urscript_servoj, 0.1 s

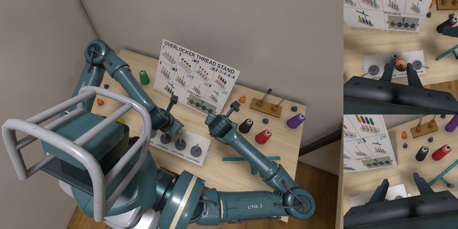R joints 82 63 -70 137 -112 92 70, 408 -221 214, 50 0 -87, 0 -100 0, 67. L joints 113 7 -95 124 -96 82 105, 318 -49 215, 41 -10 -91, -25 -97 0, 33. Torso joints 374. Base. Camera 41 -216 963, 37 24 -90, 46 -88 -5
servoj([1.4256, 1.1058, -1.2182, 2.3980, -1.9478, 1.6065, 1.2292]) # right
rq_move(99) # right
servoj([1.9772, 0.1225, -1.6511, 2.1701, -1.6778, 1.4231, 1.8244]) # left
rq_move(179) # left
set_torso([0.374])
set_base([0.000, 0.000, 0.0000])

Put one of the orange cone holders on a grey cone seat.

servoj([1.4266, 1.1058, -1.2171, 2.3980, -1.9455, 1.6067, 1.2288]) # right
servoj([1.9797, -0.0299, -1.6544, 2.1254, -1.6751, 1.4433, 1.9879]) # left
rq_move(255) # left
set_torso([0.373])
